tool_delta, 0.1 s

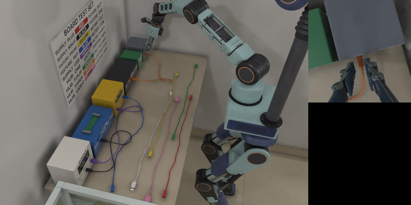R -35 993 1548, -25 97 7, 26 0 97, 23. Base. Camera 1074, 0 68 73, 100 0 0

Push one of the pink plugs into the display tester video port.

R482473469497500512506 B500500500
